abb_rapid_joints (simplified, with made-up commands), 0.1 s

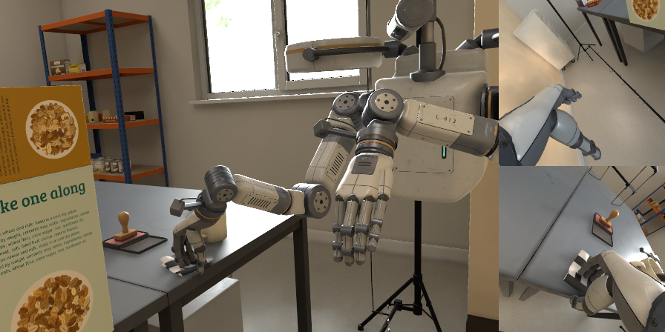R joints 38 8 18 75 -43 -103 67, 463 -423 755, -1 0 -100, -18 -98 0, 43, tips 15 18 124, 21 75 125, 4 76 125, -13 76 122, -28 78 109. L joints 77 13 -68 87 41 -93 63, 531 -16 891, 0 0 -100, -100 0 0, 96, tips 15 12 123, 21 -106 124, 4 -106 125, -13 -107 122, -28 -104 102. Torso joints 462. Camera 1153 202 1136, -82 -54 -17, -54 84 -7
T_ROB_R: MoveAbsJ [38.0,8.2,18.0,75.2,-42.7,-102.7,67.0], v10, fine, tool0;
T_ROB_R: g_MoveTo 42.8;
T_ROB_R: Set_thumb [14.9,17.7,124.3];
T_ROB_R: Set_index [20.6,75.2,125.2];
T_ROB_R: Set_middle [4.2,75.8,125.1];
T_ROB_R: Set_ring [-12.5,76.4,121.9];
T_ROB_R: Set_little [-27.8,78.3,109.4];
T_ROB_L: MoveAbsJ [77.2,12.6,-68.1,87.1,41.4,-92.8,63.4], v10, fine, tool0;
T_ROB_L: g_MoveTo 96.0;
T_ROB_L: Set_thumb [15.0,12.0,123.1];
T_ROB_L: Set_index [21.1,-105.6,124.2];
T_ROB_L: Set_middle [4.0,-106.2,125.3];
T_ROB_L: Set_ring [-12.6,-106.9,121.5];
T_ROB_L: Set_little [-28.2,-104.4,102.2];
Set_torso [461.9];

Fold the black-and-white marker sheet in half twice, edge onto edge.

T_ROB_R: MoveAbsJ [37.8,8.2,18.1,75.0,-42.6,-102.5,67.2], v20, fine, tool0;
T_ROB_R: g_MoveTo 43.4;
T_ROB_R: Set_thumb [15.0,18.0,124.5];
T_ROB_R: Set_index [20.7,76.2,125.3];
T_ROB_R: Set_middle [4.2,75.9,125.3];
T_ROB_R: Set_ring [-12.5,76.7,121.9];
T_ROB_R: Set_little [-27.7,78.8,109.4];
T_ROB_L: MoveAbsJ [77.2,12.5,-68.1,87.0,41.4,-92.8,63.4], v10, fine, tool0;
